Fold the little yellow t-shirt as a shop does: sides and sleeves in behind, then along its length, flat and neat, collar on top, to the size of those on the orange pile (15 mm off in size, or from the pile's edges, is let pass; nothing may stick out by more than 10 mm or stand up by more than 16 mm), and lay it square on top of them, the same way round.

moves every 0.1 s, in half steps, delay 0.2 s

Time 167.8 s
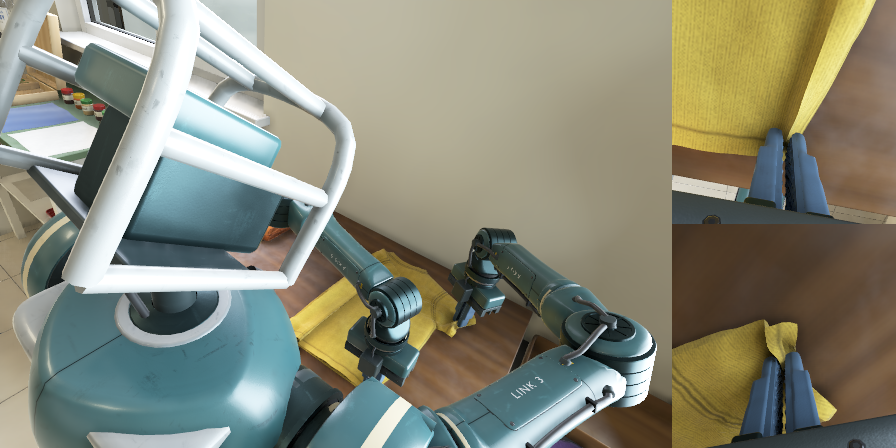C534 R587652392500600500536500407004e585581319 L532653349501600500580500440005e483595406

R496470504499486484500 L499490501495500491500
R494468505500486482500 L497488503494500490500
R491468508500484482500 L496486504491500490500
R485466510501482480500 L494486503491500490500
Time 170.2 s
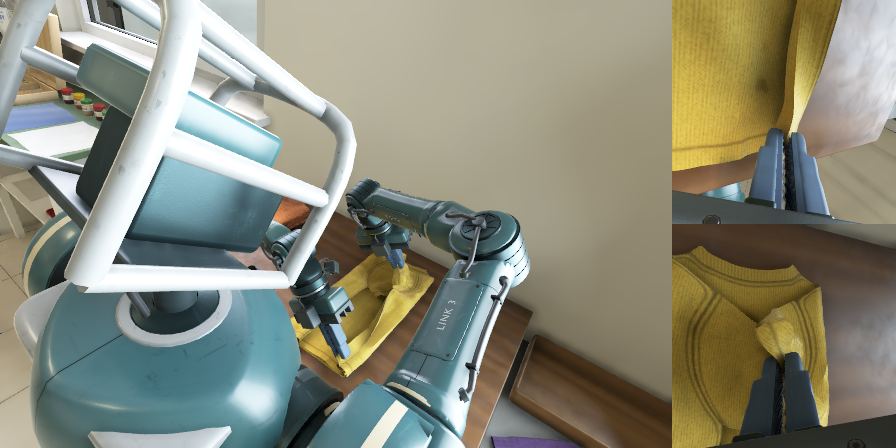C534 R552637419552584511582453467004e553570348 L518647360551577462562436454005e432612429

R490528509488492495500 L496510504491500490500
R493528507488492495500 L497510503494500490500
R496524504489492494500 L499510501494500490500
R494522503490494495500 L499508501495500491500
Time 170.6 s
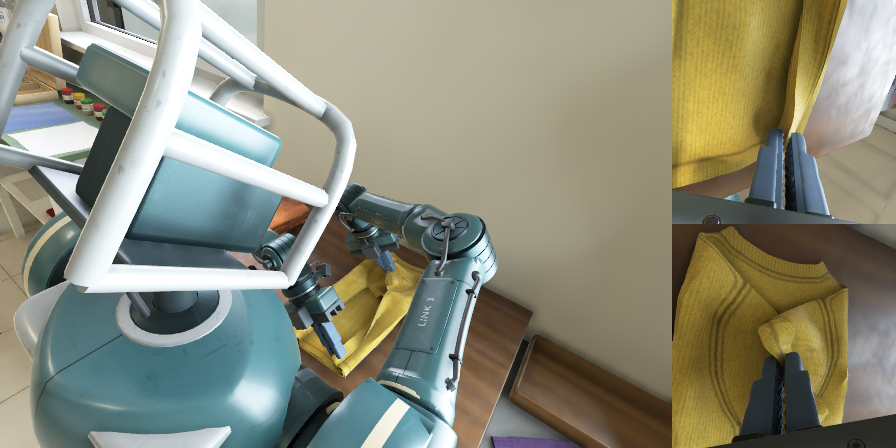C534 R549643421555583507582447477004e548576353 L517649361557570457556429458005e425616428

R499520501492496497500 L499508501495500494500
R500512500495498497500
R500504500 L500504500499500499500
hold
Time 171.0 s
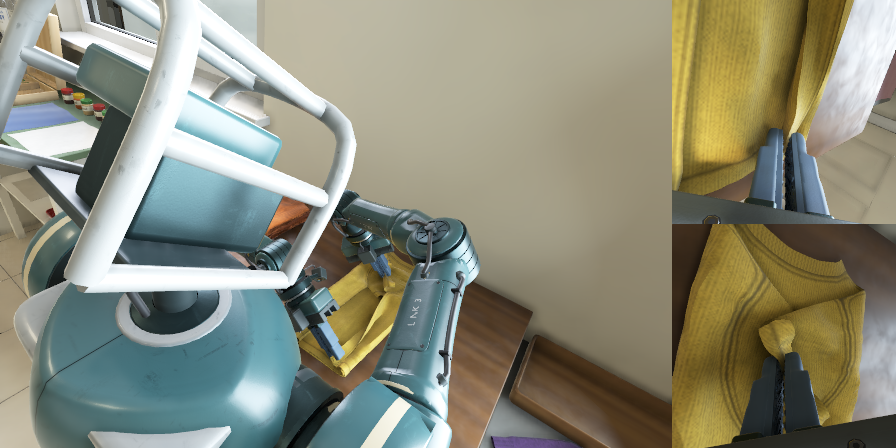C534 R548648422558582503581444485004e545579355 L517651361561565454552424461005e421618427

hold
L501500499501500504500
L503496495
L507496493504500504500
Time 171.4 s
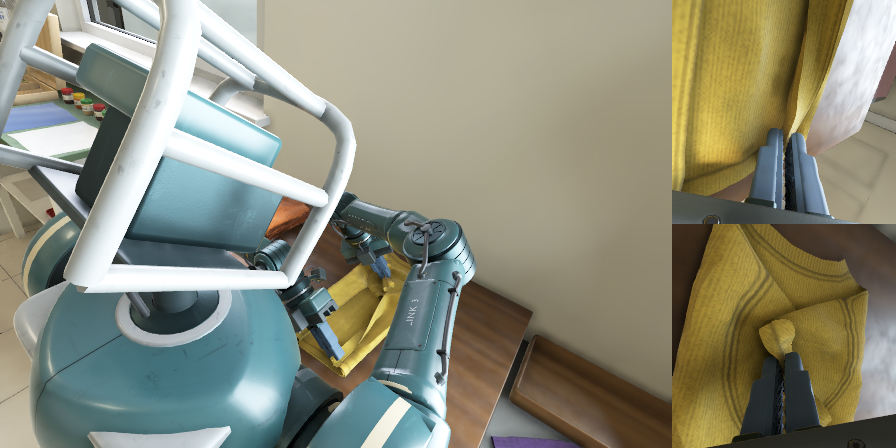C534 R548648422558581503581443485004e545579355 L517651361561564454551423461005e421618427

R500498500500500500510 L507496493504500504510
R503498500500500500505 L506496495504500504505
R504496499500500500510 L504498496501500504505
R504496499501500501500 L504498499501500504500
